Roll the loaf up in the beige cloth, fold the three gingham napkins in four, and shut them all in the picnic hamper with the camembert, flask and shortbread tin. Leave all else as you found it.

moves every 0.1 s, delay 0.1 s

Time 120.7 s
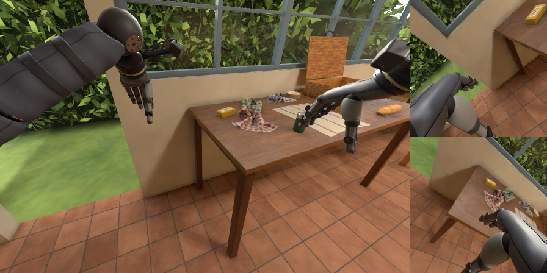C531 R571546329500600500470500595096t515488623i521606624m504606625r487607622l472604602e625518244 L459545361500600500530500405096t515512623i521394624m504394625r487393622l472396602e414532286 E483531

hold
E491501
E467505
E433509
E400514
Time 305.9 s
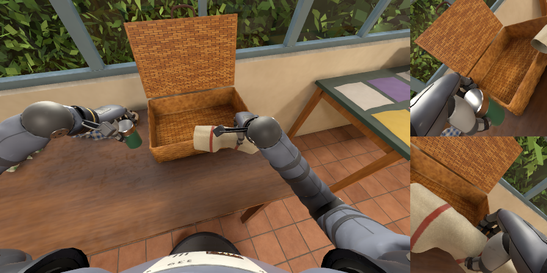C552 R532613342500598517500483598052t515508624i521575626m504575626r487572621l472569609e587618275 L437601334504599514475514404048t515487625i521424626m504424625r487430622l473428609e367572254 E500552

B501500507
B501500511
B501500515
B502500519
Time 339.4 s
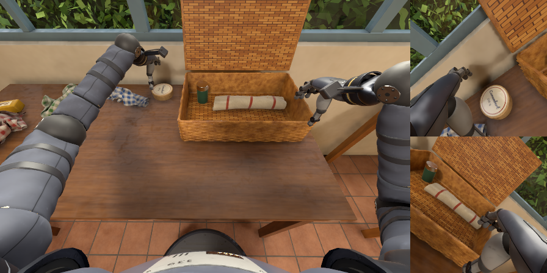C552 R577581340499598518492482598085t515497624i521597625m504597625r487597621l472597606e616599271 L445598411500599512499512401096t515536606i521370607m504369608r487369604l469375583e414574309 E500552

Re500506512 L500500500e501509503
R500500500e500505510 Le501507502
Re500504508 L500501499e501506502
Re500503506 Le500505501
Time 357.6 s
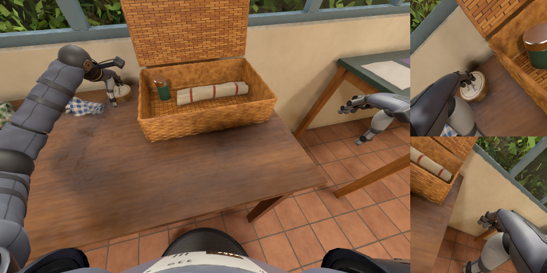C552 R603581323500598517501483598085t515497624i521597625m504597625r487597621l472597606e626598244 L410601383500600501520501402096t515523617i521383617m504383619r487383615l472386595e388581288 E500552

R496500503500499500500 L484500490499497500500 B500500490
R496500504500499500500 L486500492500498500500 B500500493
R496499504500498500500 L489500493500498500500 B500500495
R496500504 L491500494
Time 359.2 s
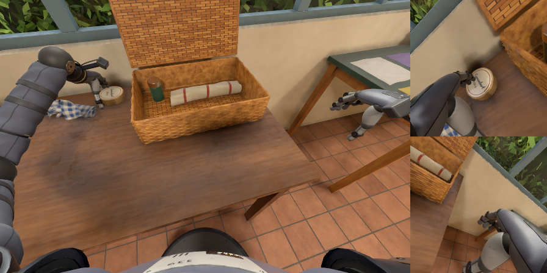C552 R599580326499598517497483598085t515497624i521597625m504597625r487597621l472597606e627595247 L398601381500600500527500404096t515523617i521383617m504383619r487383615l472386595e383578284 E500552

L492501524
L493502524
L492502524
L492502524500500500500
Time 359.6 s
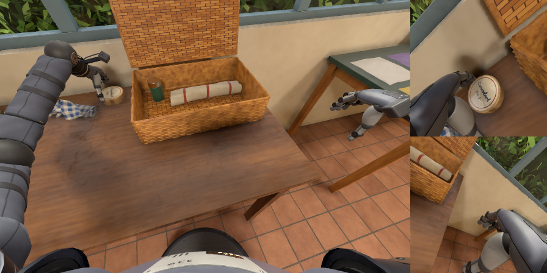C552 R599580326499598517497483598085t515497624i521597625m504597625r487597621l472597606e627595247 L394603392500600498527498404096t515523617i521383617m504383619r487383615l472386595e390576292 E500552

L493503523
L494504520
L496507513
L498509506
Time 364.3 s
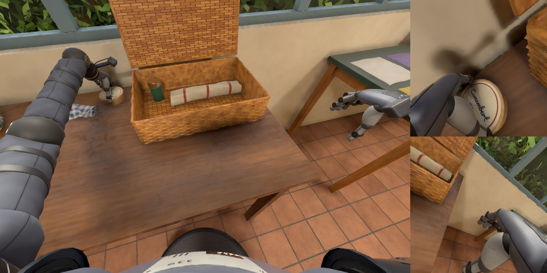C552 R599580326499598517497483598085t515497624i521597625m504597625r487597621l472597606e627595247 L391615402503599490526489404096t514514622i521391623m504396625r487399622l472400605e404572305 E500552

L505501493
L506501493
L506501493
L506501492
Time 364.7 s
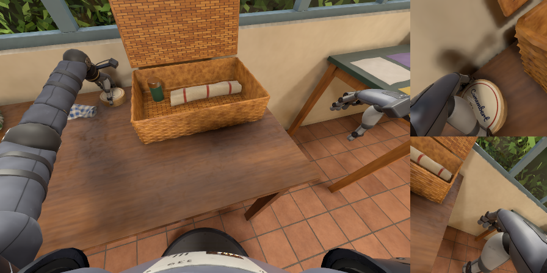C552 R599580326499598517497483598085t515497624i521597625m504597625r487597621l472597606e627595247 L393615400503599490526489404096t514514622i521391623m504396625r487399622l472400605e402575302 E500552

L507500491
L507500490
L507500490
L508500489
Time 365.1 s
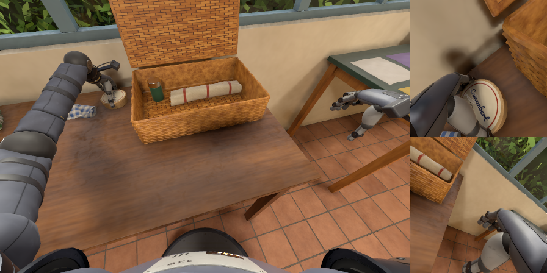C552 R599580326499599517497483598085t515497624i521597625m504597625r487597621l472597606e627595247 L396615396503599490526489404096t514514622i521391623m504396625r487399622l472400605e398578299 E500552

L508500489
L508500489e491503491
L507500489
L507500489
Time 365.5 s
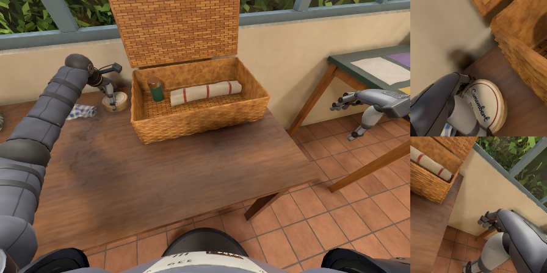C552 R599581326499599517497483598085t515497624i521597625m504597625r487597621l472597606e627595246 L399615392503599490526489404096t514514622i521391623m504396625r487399622l472400605e395580295 E500552

L507499489t501475505i499513504m501508501r500503501
L506499490
L505498491
L503498491
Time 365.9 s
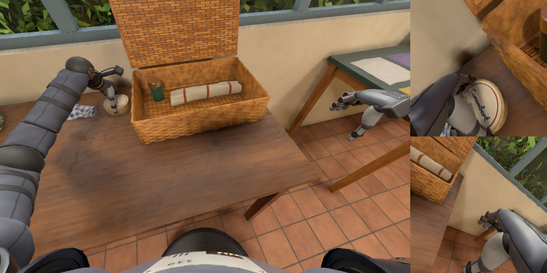C552 R599581326499599517497483598085t515497624i521597625m504597625r487597621l472597606e627595246 L402615387503599490526489404096t514514622i521391623m504396625r487399622l472400605e392582291 E500552

L502497491
L502497492
L502497492
L503498491
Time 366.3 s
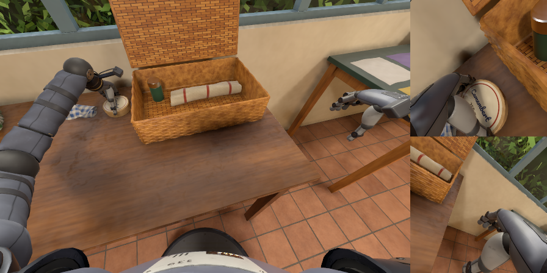C552 R599581326499599517497483598085t515497624i521597625m504597625r487597621l472597606e627595246 L404614383503599490526489404096t515513623i521392623m504396625r487399622l472400605e390583289 E500552

L502498491
L502498492
L502499492
L502499493
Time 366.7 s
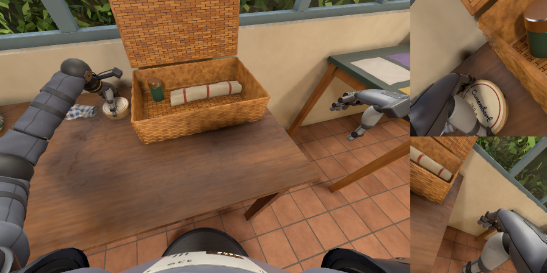C552 R599581326499599517497483598085t515497624i521597625m504597625r487597621l472597606e627595246 L405613380503599490526489404096t515512623i521393623m504396625r487400623l472400605e388583286 E500552

L502499495
hold
L500500499
Lt500479504m501509501
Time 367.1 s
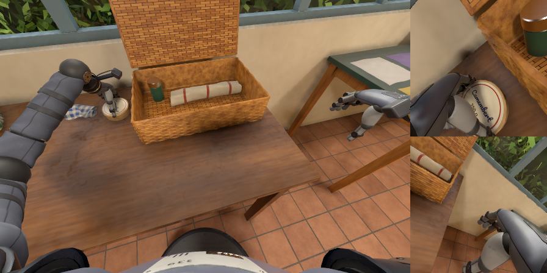C552 R599581326499598517497483598085t515497624i521597625m504597625r487597621l472597606e627595246 L405612378503599490526490404096t514510624i521394624m504397625r487400623l472400605e387583285 E500552

Lt501478503i500513504m500510500r500500499l500503501
L500506499500500501500m500509500
Lt501490502i500506502m500503499r500495498l500498499
L501506498501500501500t501509497i500493497m500492497r500488497l500490495
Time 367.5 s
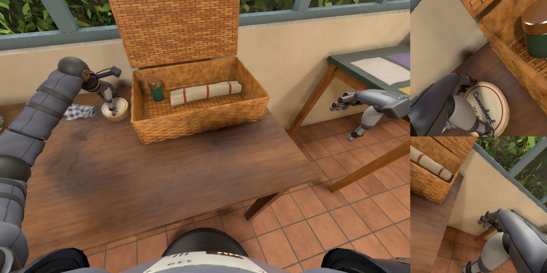C552 R599581326499598517497483598085t515497624i521597625m504597625r487597621l472597606e627595247 L405611378503599490527489404088t514501626i521397625m504400626r487401622l472403605e387583286 E500552

L501505497t501518492i500489494m500489496r500485495l501489494
L500503497502500501500t502520491i500488493m500486495r500488496l501492495
L500498499503500501500t501516492i500490494m500491497l500495496
L500495499t501506497i500496496l499496497
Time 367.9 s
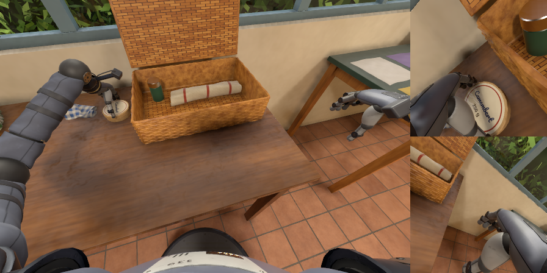C552 R599581326499599517497483598085t515497624i521597625m504597625r487597621l472597606e627595246 L405612377502600491527491404096t515520618i521387621m504387621r487385617l473391599e386583284 E500552

L500496499502500500500t502500500i500499499
L500496499502500500500t500498502l499497497
L500497499502500501500t501498501
L500498499
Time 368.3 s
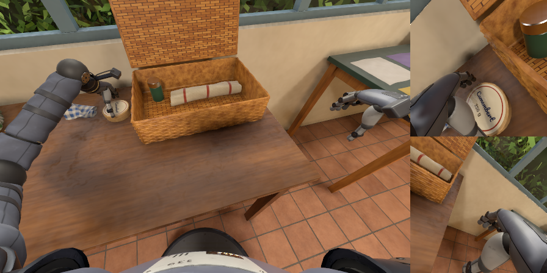C552 R599581326499599517497483598085t515497624i521597625m504597625r487597621l472597606e627595246 L405610377502600494527494404096t516522618i521385618m504385620r487384617l472389598e385583283 E500552

Lt499499500
Ll499497497
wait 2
L501502500
L502504500
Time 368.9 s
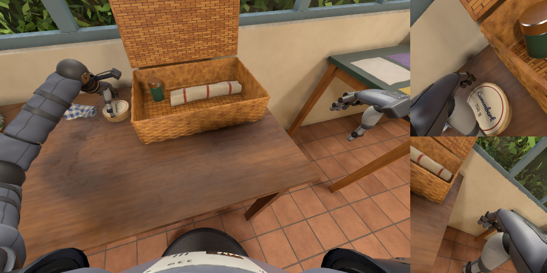C552 R599581326499598517497483598085t515497624i521597625m504597625r487597621l472597606e627595246 L405610377501600495527495404096t515521618i521385618m504385620r487384617l472390598e385583283 E500552

L502507499
L502509499
L502510499
L502510500
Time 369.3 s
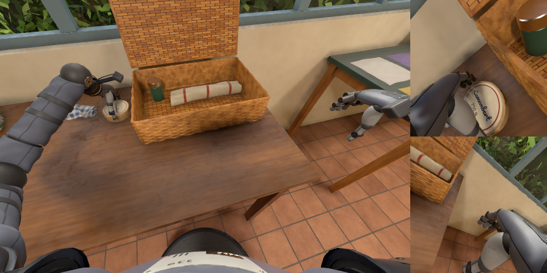C552 R599581326499599517497483598085t515497624i521597625m504597625r487597621l472597606e627595246 L406613377501600495527495404096t515521618i521385618m504385620r487384617l472390598e385584282 E500552

L502508500
L501505500
L501503499
L500501499
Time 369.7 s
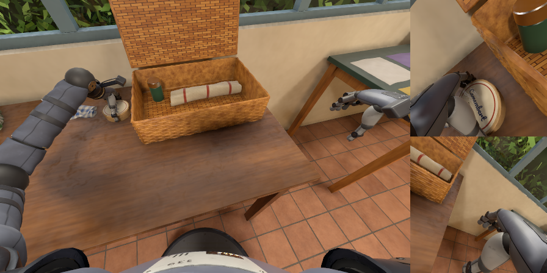C552 R599581326499599517497483598085t515497624i521597625m504597625r487597621l472597606e627595246 L407616377501600495527495404096t515521618i521385618m504385620r487384617l472390598e386586282 E500552

hold
hold
L500500499t500497503i500504503m500504503r500505503l500502502
L501500497t500496503i500505503m500505503
L503500492t500496502i500505503
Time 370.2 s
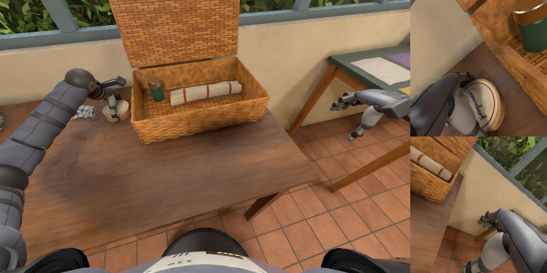C552 R599581326499599517497483598085t515497624i521597625m504597625r487597621l472597606e627595246 L407617376501600495527495404096t515520619i521386620m504387622r487386618l472391599e385586282 E500552

L504500487t500495501i500503501m500501500r500505502l500504502
L505500483t500499500i500503501m500501500r500501500l499500500
L505500481l500499499
L505500481
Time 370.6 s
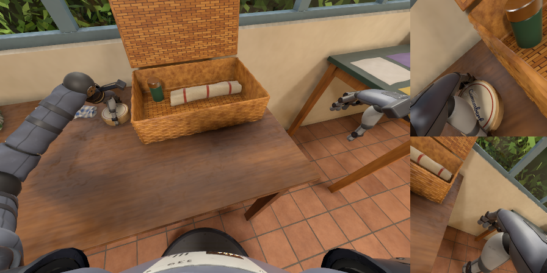C552 R599581326499599517497483598085t515497624i521597625m504597625r487597621l472597606e627595246 L409616371501600495527495404096t515515621i521389621m504389623r487390620l472393600e383586278 E500552

L505500482i499502501e490496488
L506500482
L505500482
L505500481
